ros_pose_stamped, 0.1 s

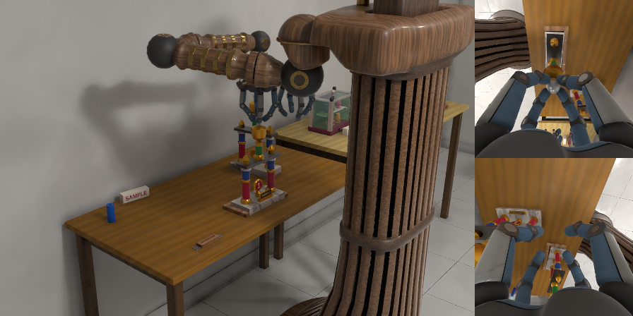R 504 -316 1018, 0 0 -100, -82 58 0, 64, tips 0 -42 179, 43 0 179, 0 42 179, -43 0 179. L 444 2 1079, -1 1 -100, 70 71 0, 25, tips 0 21 179, 23 0 178, 0 -23 179, -22 0 179. Base. Camera -878 1619 1713, 62 -70 -36, -75 -66 -1
right_pose: {position: {x: 0.5036, y: -0.3159, z: 1.0182}, orientation: {x: -0.461, y: 0.888, z: 0.001, w: 0.001}}
right_gripper: {position: 0.0644}
right_thumb: {thumb_x: 0.0000, thumb_y: -0.0421, thumb_z: 0.1791}
right_index: {index_x: 0.0426, index_y: 0.0003, index_z: 0.1792}
right_middle: {middle_x: -0.0003, middle_y: 0.0419, middle_z: 0.1790}
right_ring: {ring_x: -0.0425, ring_y: 0.0003, ring_z: 0.1792}
left_pose: {position: {x: 0.4438, y: 0.0024, z: 1.0791}, orientation: {x: -0.380, y: -0.925, z: -0.003, w: 0.006}}
left_gripper: {position: 0.0246}
left_thumb: {thumb_x: 0.0000, thumb_y: 0.0210, thumb_z: 0.1793}
left_index: {index_x: 0.0230, index_y: 0.0001, index_z: 0.1783}
left_middle: {middle_x: 0.0003, middle_y: -0.0232, middle_z: 0.1785}
left_ring: {ring_x: -0.0219, ring_y: -0.0001, ring_z: 0.1786}
base: {forward: 0.0000, left: 0.0000, turn_left: 0.000}

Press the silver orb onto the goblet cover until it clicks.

right_pose: {position: {x: 0.5035, y: -0.3159, z: 1.0183}, orientation: {x: -0.461, y: 0.888, z: 0.001, w: 0.001}}
right_gripper: {position: 0.0641}
right_thumb: {thumb_x: 0.0000, thumb_y: -0.0416, thumb_z: 0.1787}
right_index: {index_x: 0.0424, index_y: 0.0003, index_z: 0.1793}
right_middle: {middle_x: -0.0004, middle_y: 0.0418, middle_z: 0.1791}
right_ring: {ring_x: -0.0424, ring_y: 0.0003, ring_z: 0.1793}
left_pose: {position: {x: 0.4437, y: 0.0023, z: 1.0795}, orientation: {x: -0.380, y: -0.925, z: -0.003, w: 0.006}}
left_gripper: {position: 0.0083}
left_thumb: {thumb_x: 0.0010, thumb_y: 0.0060, thumb_z: 0.1703}
left_index: {index_x: 0.0030, index_y: 0.0001, index_z: 0.1673}
left_middle: {middle_x: -0.0007, middle_y: -0.0022, middle_z: 0.1665}
left_ring: {ring_x: -0.0019, ring_y: 0.0009, ring_z: 0.1676}
